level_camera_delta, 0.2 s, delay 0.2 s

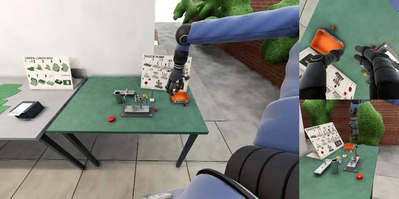R 172 471 606, -1 100 -1, -82 -1 -58, 28, tips 0 -26 177, 15 25 178, -15 25 179. Camera 608, 0 67 74, 100 0 0

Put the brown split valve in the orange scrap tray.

R573544499500532499501t500500500i500501500m500500500
